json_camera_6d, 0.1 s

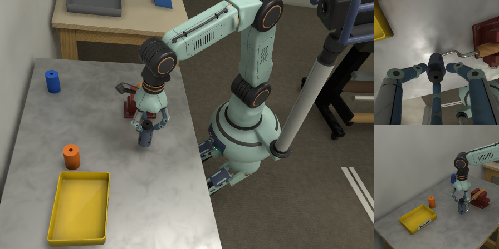R -125 -3 913, -21 65 73, 61 -50 62, 44, tips 0 -30 147, 26 15 147, -26 15 147. Base. Camera 828, 20 -65 -73
{"arm": {"position": [-0.125, -0.003, 0.913], "rotation": [-0.765, -0.572, 0.296, 0.610, -0.496, 0.618], "gripper": 0.044, "thumb": [0.000, -0.030, 0.147], "index": [0.026, 0.015, 0.147], "middle": [-0.026, 0.015, 0.147]}, "base": [0.000, 0.000, 0.000]}

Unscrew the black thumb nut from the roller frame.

{"arm": {"position": [-0.124, -0.004, 0.913], "rotation": [-0.739, -0.592, 0.320, 0.641, -0.473, 0.605], "gripper": 0.044, "thumb": [0.000, -0.030, 0.147], "index": [0.026, 0.015, 0.147], "middle": [-0.026, 0.015, 0.147]}, "base": [0.000, 0.000, 0.000]}
